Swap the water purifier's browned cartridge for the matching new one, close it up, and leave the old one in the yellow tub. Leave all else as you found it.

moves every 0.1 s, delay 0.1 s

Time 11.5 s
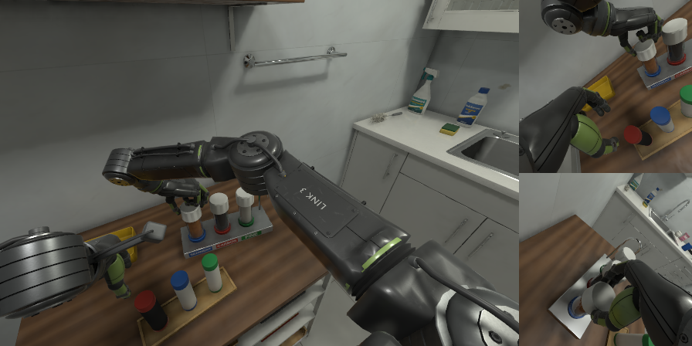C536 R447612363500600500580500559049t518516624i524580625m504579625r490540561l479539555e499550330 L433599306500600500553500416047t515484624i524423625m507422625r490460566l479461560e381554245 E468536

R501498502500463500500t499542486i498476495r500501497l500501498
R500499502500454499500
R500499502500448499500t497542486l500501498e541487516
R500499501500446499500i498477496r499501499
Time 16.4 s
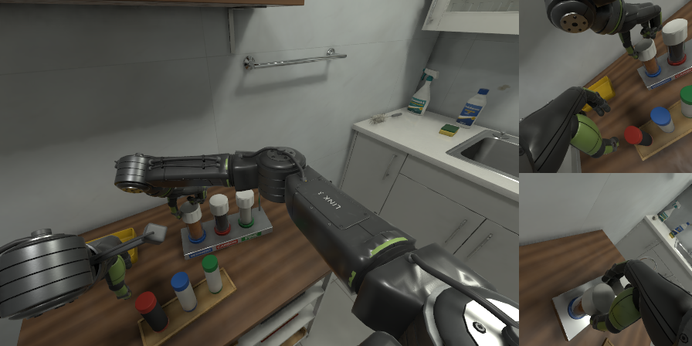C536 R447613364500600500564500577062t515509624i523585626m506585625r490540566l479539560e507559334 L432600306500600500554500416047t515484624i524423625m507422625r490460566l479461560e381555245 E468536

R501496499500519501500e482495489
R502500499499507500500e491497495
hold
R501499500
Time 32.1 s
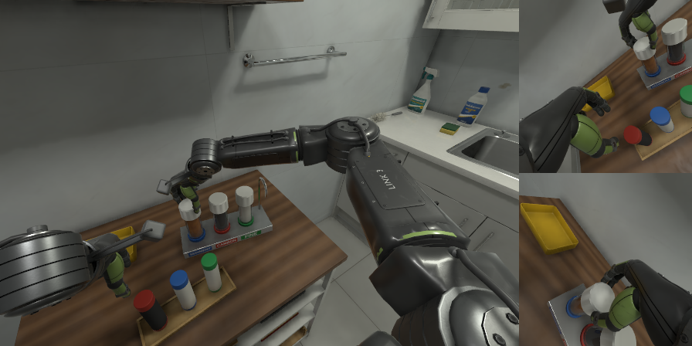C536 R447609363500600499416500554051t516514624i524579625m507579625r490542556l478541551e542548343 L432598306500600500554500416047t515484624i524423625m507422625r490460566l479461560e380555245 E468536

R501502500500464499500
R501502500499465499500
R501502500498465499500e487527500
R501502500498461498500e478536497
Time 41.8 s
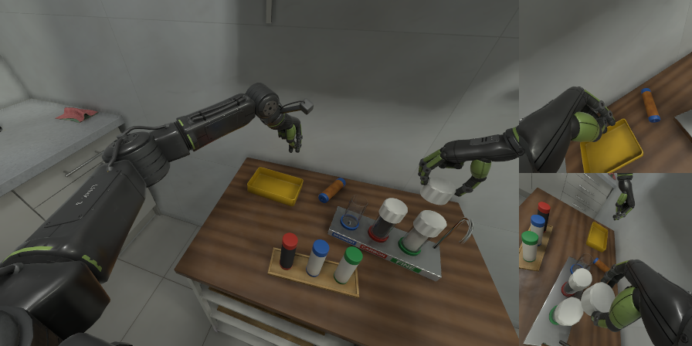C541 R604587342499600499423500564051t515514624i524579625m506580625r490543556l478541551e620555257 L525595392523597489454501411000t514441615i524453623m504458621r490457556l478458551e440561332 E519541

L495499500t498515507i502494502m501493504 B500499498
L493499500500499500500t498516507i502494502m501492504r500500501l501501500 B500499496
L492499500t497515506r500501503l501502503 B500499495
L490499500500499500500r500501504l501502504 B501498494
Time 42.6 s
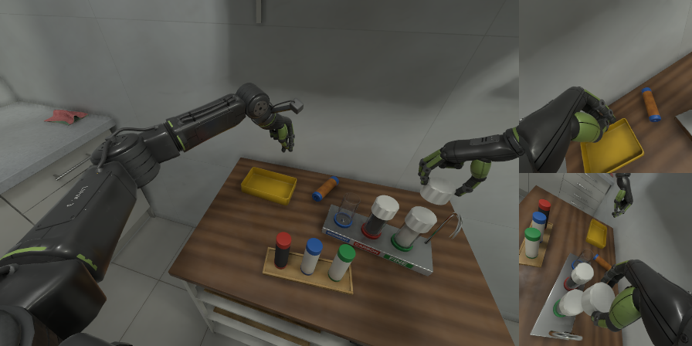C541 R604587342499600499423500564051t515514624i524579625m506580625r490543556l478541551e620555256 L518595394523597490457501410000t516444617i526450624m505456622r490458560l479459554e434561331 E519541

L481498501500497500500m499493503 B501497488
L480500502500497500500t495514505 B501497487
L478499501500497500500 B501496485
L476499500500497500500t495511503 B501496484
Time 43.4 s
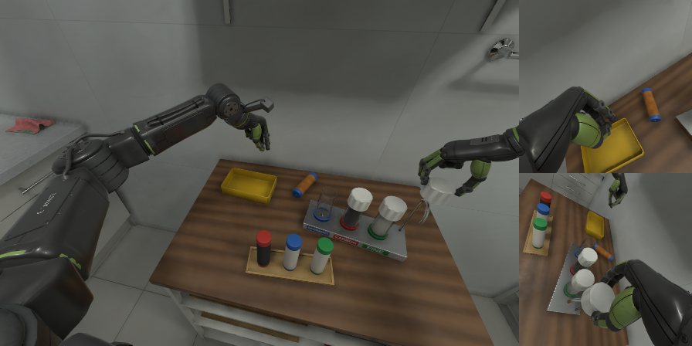C541 R604587342499600499423500564051t515514624i524579625m506580625r490543556l478541551e620555257 L499595395525597492466501406000t513457621i526447626m504449625r490459560l479460554e420563328 E519541

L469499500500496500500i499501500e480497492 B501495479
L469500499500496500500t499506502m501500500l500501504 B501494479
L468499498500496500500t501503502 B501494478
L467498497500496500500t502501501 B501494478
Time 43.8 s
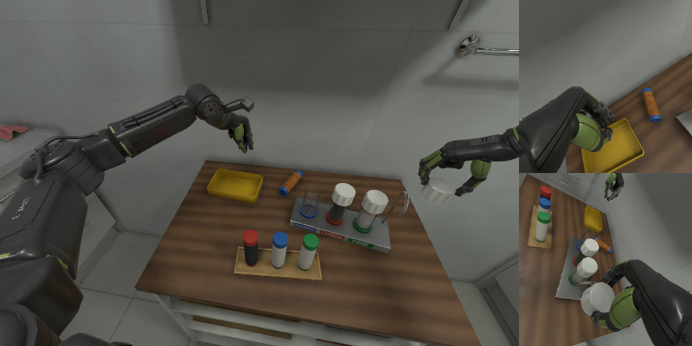C541 R604587342499600499423500564051t515514624i524579625m506580625r490543556l478541551e620554257 L484595395525597494473502404003t511466623i525448626m505448626r490460566l479461559e410561323 E519541

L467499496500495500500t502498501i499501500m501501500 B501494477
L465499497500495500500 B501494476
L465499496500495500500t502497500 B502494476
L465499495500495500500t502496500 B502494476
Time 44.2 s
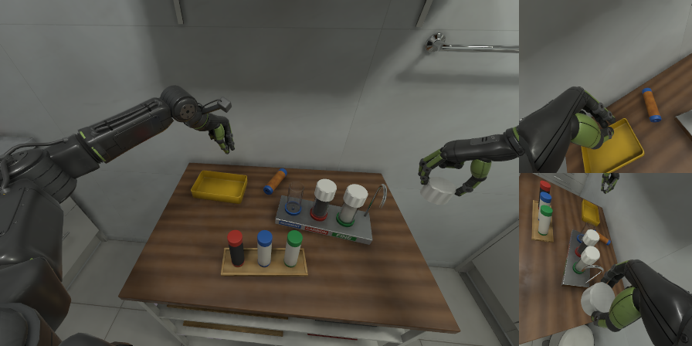C541 R604587342499600499423500564051t515514624i524579625m506580625r490543556l478541551e620554258 L471595394526597496479502402001t513464624i524449626m505449626r490460566l479461559e401561318 E519541

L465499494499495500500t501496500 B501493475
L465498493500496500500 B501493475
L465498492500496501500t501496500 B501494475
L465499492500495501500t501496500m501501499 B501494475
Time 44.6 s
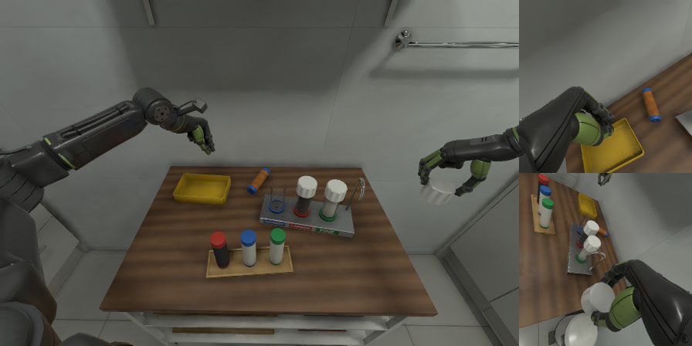C541 R604587342499600499423500564051t515514624i524579625m506580625r490543556l478541551e620555257 L454595392526597498487501401000t514460624i524449626m506449626r490460566l479461559e391560309 E519541

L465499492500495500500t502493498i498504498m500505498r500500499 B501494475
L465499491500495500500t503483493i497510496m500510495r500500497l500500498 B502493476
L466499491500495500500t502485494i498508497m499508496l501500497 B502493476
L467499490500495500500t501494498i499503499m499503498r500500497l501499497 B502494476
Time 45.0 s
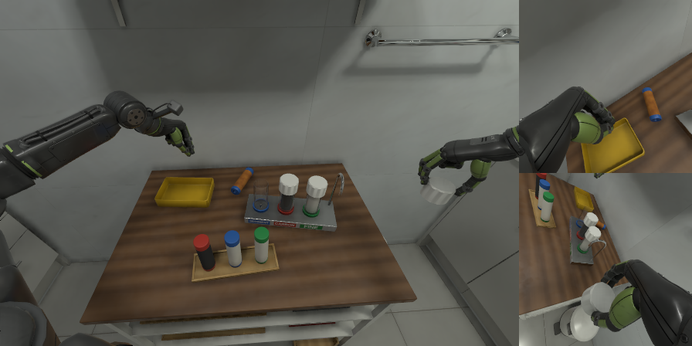C541 R604587342500600499423500564051t515514624i524579625m506580625r490543556l478541551e620555258 L441595389526597500494501400000t515457624i524451625m507451625r490460564l478461558e384559302 E519541

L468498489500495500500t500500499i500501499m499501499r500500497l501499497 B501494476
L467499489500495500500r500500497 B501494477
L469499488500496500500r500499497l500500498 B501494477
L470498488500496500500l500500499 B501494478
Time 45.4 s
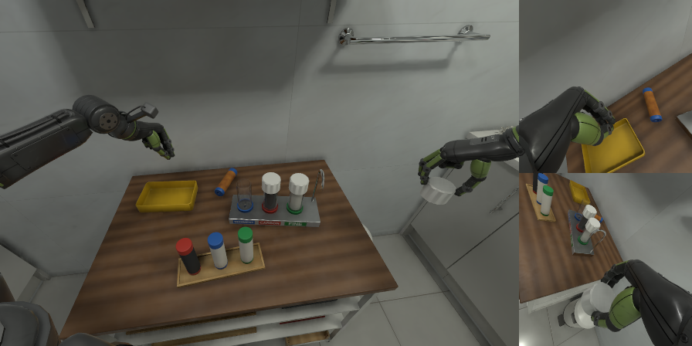C541 R604587342500600499423500564051t515514624i524579625m506580625r490543556l478541551e620555257 L425595384526597502502502400000t515459623i524450625m506450625r490460560l479460555e378555291 E519541

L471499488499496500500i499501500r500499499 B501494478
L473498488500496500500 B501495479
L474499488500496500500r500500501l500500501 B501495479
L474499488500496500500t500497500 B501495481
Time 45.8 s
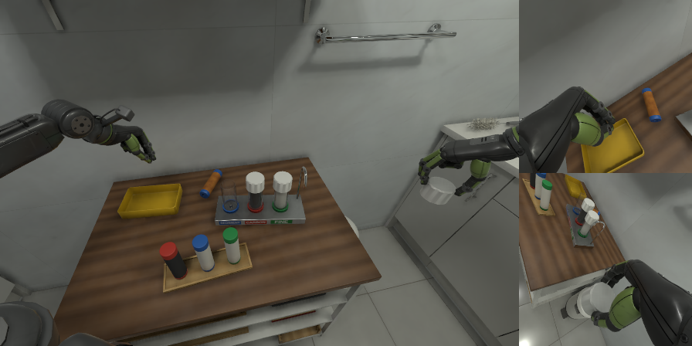C541 R604587342500600499423500564051t515514624i524579625m506580625r490543556l478541551e620555258 L414595380526597503507502400000t515459623i524450625m506450625r490459560l479460554e374553284 E519541

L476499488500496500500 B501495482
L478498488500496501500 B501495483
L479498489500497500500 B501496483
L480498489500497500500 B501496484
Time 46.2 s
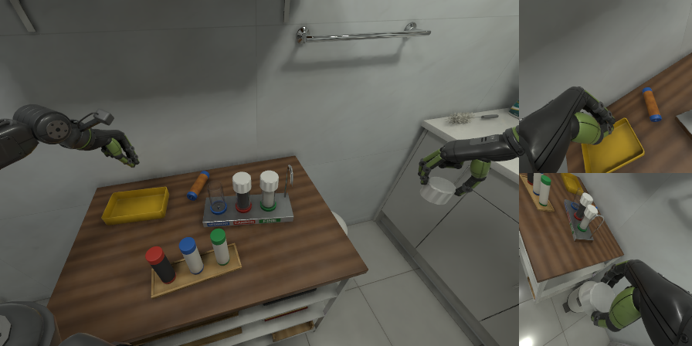C541 R604587342500600499423500564051t515514624i524579625m506580625r490543556l478541551e620555257 L403595375526597505513501401000t515459624i524450625m506450625r490459561l478460555e371549276 E519541

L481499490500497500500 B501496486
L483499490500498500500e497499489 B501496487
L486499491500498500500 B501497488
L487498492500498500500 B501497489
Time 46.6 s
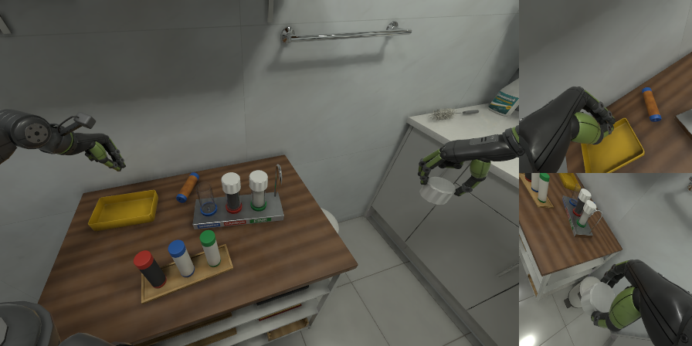C541 R604587342500600499423500564051t515514624i524579625m506580625r490543556l478541551e620555258 L396595372525597506517501401000t515459624i524450625m506450625r490459561l478460555e370548271 E519541

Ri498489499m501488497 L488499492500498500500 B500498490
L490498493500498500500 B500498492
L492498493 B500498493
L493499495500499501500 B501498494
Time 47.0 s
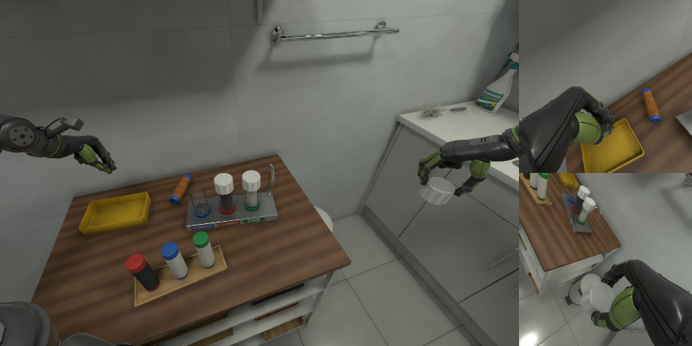C541 R604587342500600499423500564051t515514624i523579625m507580625r490543556l478541551e621555257 L390595369526596506519501402000t515459624i524450625m506450625r490459561l478460555e370547267 E519541

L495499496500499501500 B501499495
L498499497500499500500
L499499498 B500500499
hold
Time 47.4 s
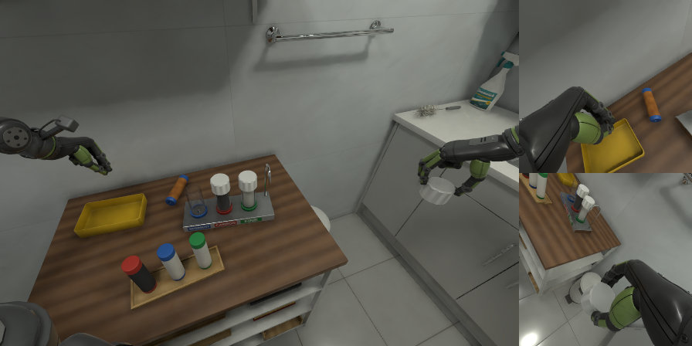C541 R604587342500600499423500564051t515514624i523579625m507580625r490543556l478541551e620555257 L389596368525597506521501402000t515459624i524450625m506450625r490459561l478460555e370546266 E519541

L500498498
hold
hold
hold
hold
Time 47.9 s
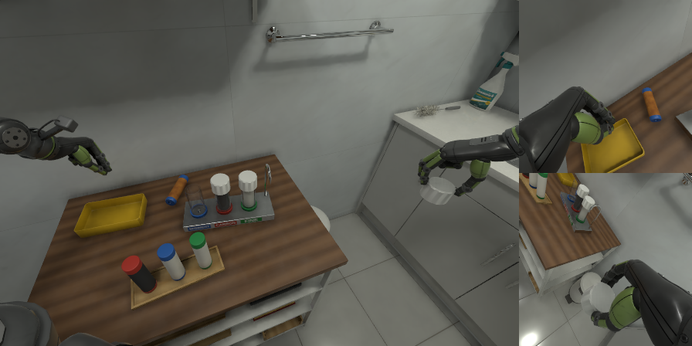C541 R605587342500600499423500564051t515514624i523579625m507580625r490543556l478541551e620555257 L389596368525597507521501402000t515459624i524450625m506450625r490459561l478460555e370546266 E519541

L506504504t500498499
L512512509t500504500i501495501m500495501r500500501l501500501
L520521517499498500500t499518501i503481502m501481501r500500502l501501502
L526527522498494501500t499527501i502474501m500473501l501502503
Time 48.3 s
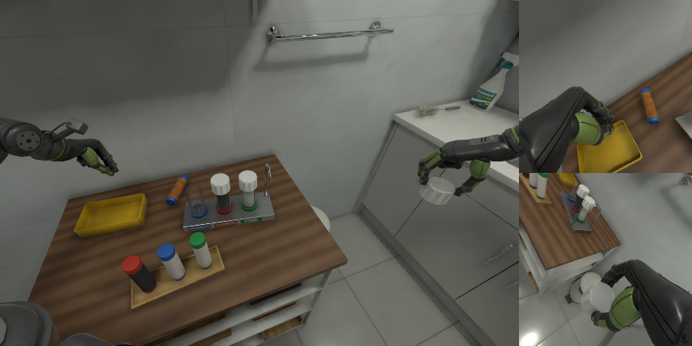C541 R605587343500600499423500564051t515514624i523579625m507580625r490543556l478541551e621555258 L392599371525597506521501402000t515460624i524447626m506447625r490459561l479460555e370547269 E519541

L531531526496487502500t500524500i501476499m500476500r500500502
L532532527495479504500i498485498m500485499r500500502l500500502
L529528524494473505500r500500502
L524522520494469506500r500500502
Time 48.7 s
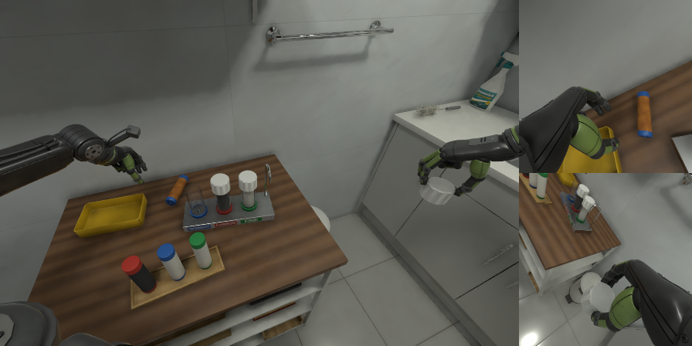C541 R604587342500600499423500564051t515514624i523579625m507580625r490543556l478541551e620555257 L405614383520598504543495410051t514486624i525421625m506420625r490459564l479461558e375554285 E519541

L520517516494468506500l500500501
L518515514495468506500r500501501
L517515513495468506500e540516543
L516514513496469507500e545513542
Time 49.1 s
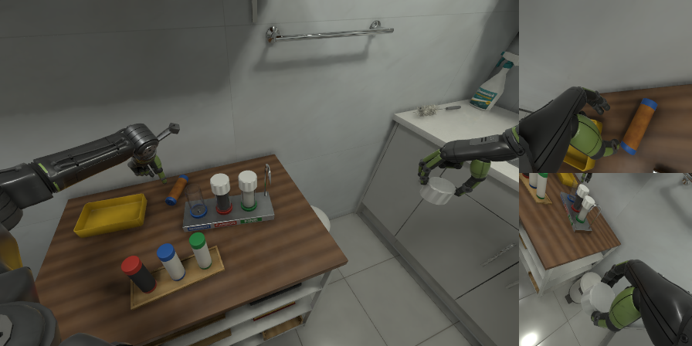C541 R604587342500600499423500564051t515514624i523579625m507580625r490543556l478541551e620555257 L413623391510599502583493445054t515488624i524419625m507419625r490460566l479461560e392565309 E519541

L515513512497471507500
L514513511498474506500
L510509508498480504500
L507506504499486503500
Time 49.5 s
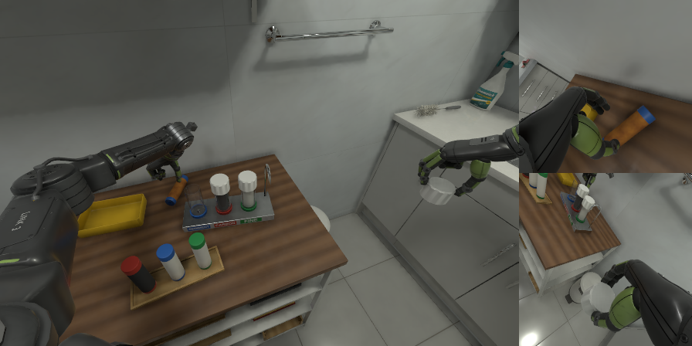C541 R604587342500600499423500564051t515514624i523579625m507580625r490543556l478541551e620555257 L419629396501600500598499481054t515488624i524419625m507419625r490460566l479461560e410570321 E519541

L503502501
L501500499
L500499499500500500500
hold
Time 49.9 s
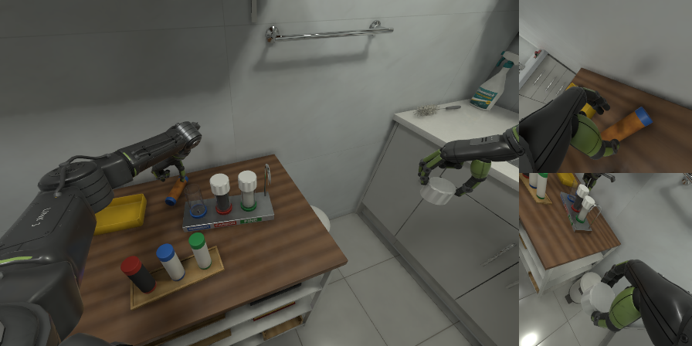C541 R604587342500600499423500564051t515514624i523579625m507580625r490543556l478541551e620555257 L419630396500600500599500487054t515488624i524419625m507419625r490460566l479461560e414571323 E519541

hold
hold
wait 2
L501499499
hold
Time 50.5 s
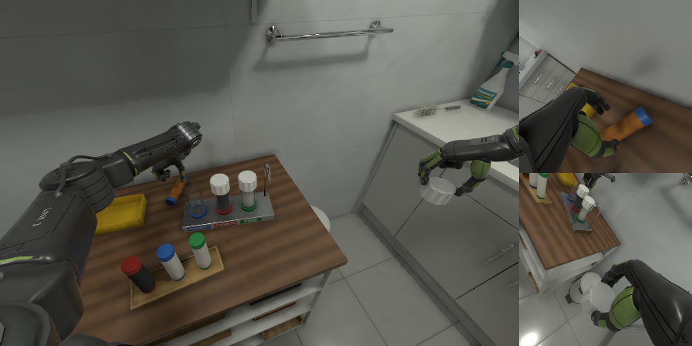C541 R604587342500600499423500564051t515514624i523579625m507580625r490543556l478541551e620555257 L420630396500600500599500487054t515488624i524419625m507419625r490460566l479461560e414571323 E519541

hold
hold
L500505504
L499512509
L499518508501499500500
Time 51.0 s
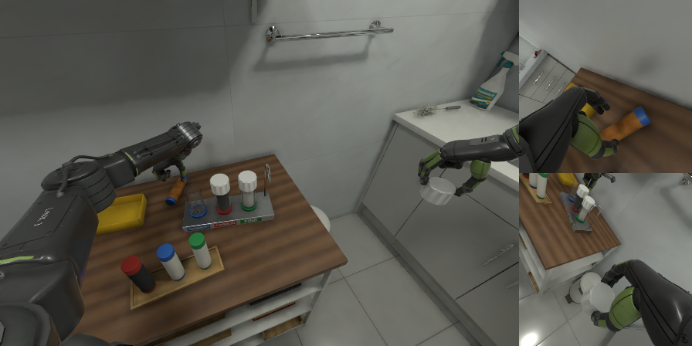C541 R604587342500600499423500564051t515514624i523579625m507580625r490543556l478541551e620555257 L420631397500600500599500487054t515488624i524419625m507419625r490460566l479461560e415571324 E519541

L500520505
L500518502
L500514499
L500512498
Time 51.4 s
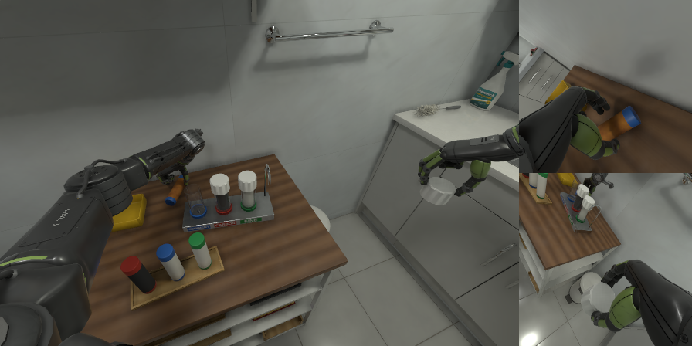C541 R604587342500600499423500564051t515514624i523579625m507580625r490543556l478541551e620555257 L420639400500600500599500488054t515488624i524419625m507419625r490460566l479461560e421575325 E519541

L500511499
L500506499
hold
hold
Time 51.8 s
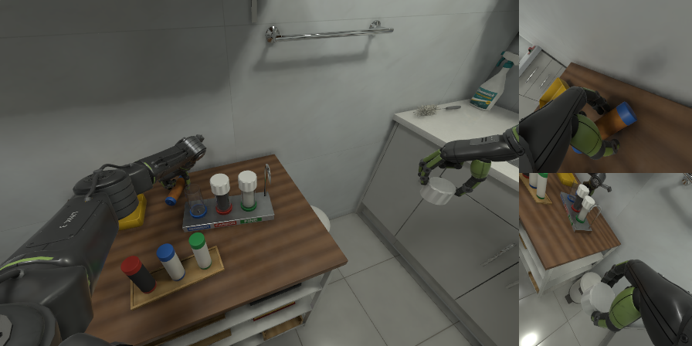C541 R604587342500600499423500564051t515514624i523579625m507580625r490543556l478541551e620555257 L420644400500600501599500488054t515488624i524419625m507419625r490460566l479461560e423578325 E519541

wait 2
Lt500495500i500505500m500505500
hold
Lt500495500i500505500m500505500
L500499498t500496500i500505500m500505500
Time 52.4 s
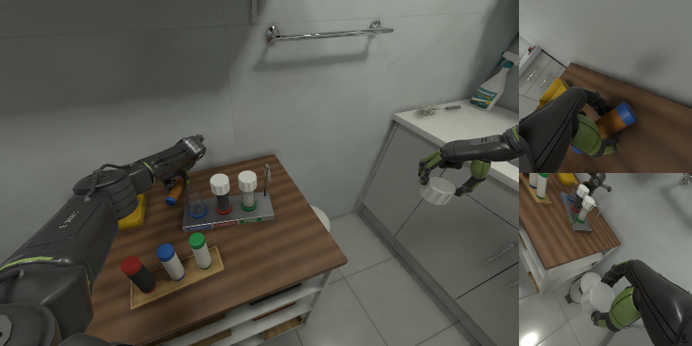C541 R604587342500600499423500564051t515514624i523579625m507580625r490543556l478541551e620555257 L420644400500600501599500488045t515484624i524423625m507423625r490460566l479461560e423578325 E519541

Lt500496500i500505500m500505500
Li500505500m500505500
Lt500497500i500505500m500505500
Lt500496500i500505500m500505500
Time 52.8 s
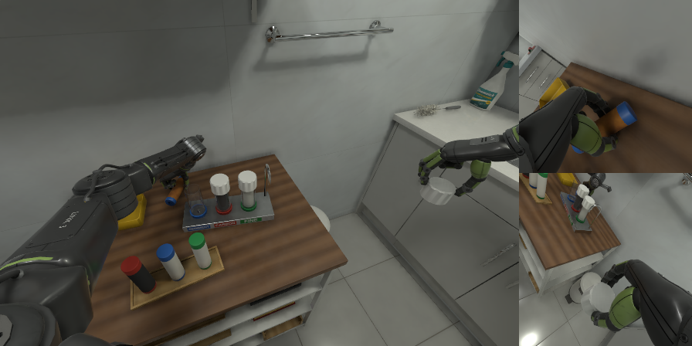C541 R604587342500600499423500564051t515514624i523579625m507580625r490543556l478541551e620555257 L420644400500600501599500488036t515480624i524429625m507429625r490460566l479461560e423578325 E519541

Lt500501500i500505500m500505500
Lt501495499i499502499m500502499
Lt502483496i499506498m499506497r500499498l500499498
Lt503471492i498510497m499509496r500500497l501500497
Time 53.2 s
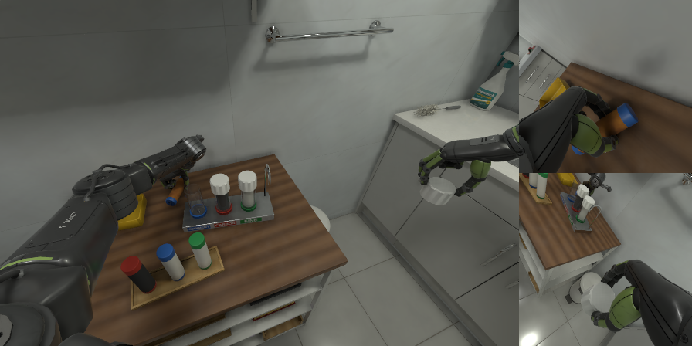C541 R604587342500600499423500564051t515514624i523579625m507580625r490543556l478541551e620555257 L420644400500600501599500488033t515480624i524432625m507432625r490460566l479461560e423578325 E519541

L500493499t503471492i498512497m499511496l501500497
L500482499t502472492i498514497m500513496r500500497l501499497
L495470497500505500500i499515496r500500497l501500497
L486461490499513500500m500513495l500500498e461480488
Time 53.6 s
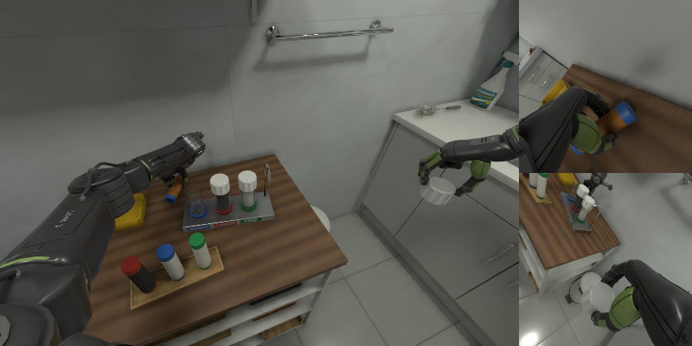C541 R604587342499600499423500564051t515514624i523579625m507580625r490543556l478541551e620555256 L419638400500600501599500485030t515477624i523432625m507432625r491460561l479460555e418575324 E519541

L473463481499521500500i499514496r500500497l500500498e443477475
L462476472500528499500e434480461
Rt502523496i500490499m499488497 L456488468500533499500e435480450
L456494467499535499500r499499498l500499498
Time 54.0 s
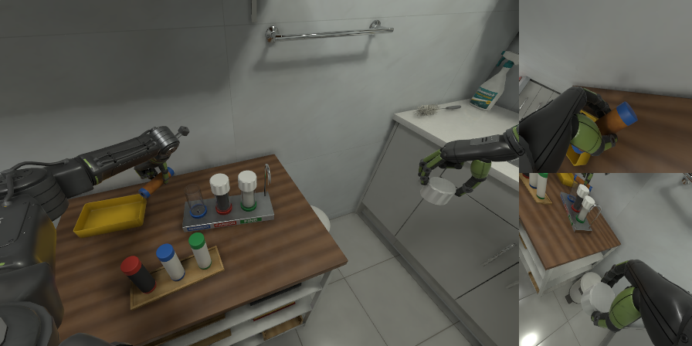C541 R604587342500600499423500564051t515514624i523579625m507580625r490543556l478541551e621555257 L404627390500600501585501448030t515477624i524432625m507432625r491460559l479460553e391565308 E519541

L457498468499535499500
L457498468499535499500
L457498467499534500500r500499499l500499499
L457498468500531500500
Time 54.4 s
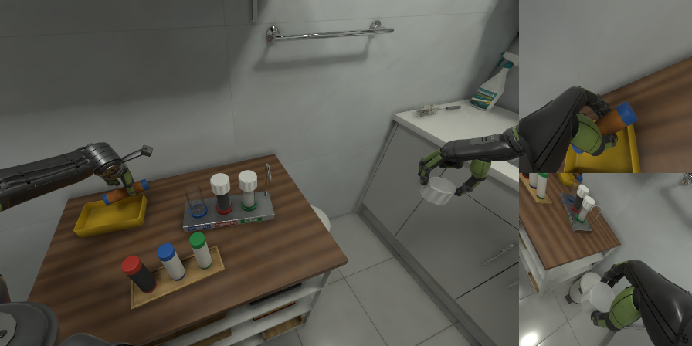C541 R604587342500600499423500564051t515514624i524579625m506580625r490543556l478541551e621554257 L388627378500600499553499415030t515477624i524432625m507432625r490459557l479459552e378558290 E519541

L462497472500524499500
L472497480500515499500r500499499
L483498488501509500500
hold
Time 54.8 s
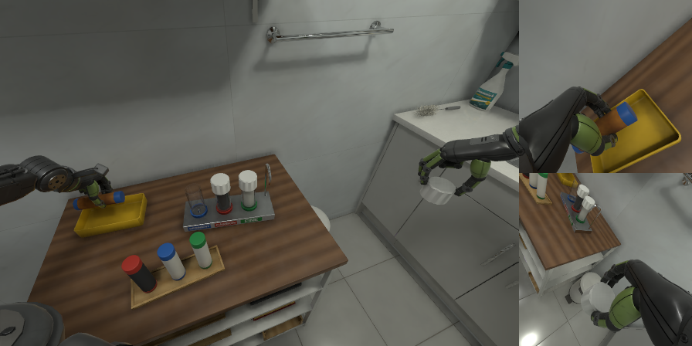C541 R605587343500600499423500564051t515514624i524579625m506580625r490543556l478541551e621555258 L373626368500600500523500403030t515477624i524432625m507432625r490458556l478459551e371549274 E519541

hold
hold
hold
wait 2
L501498499
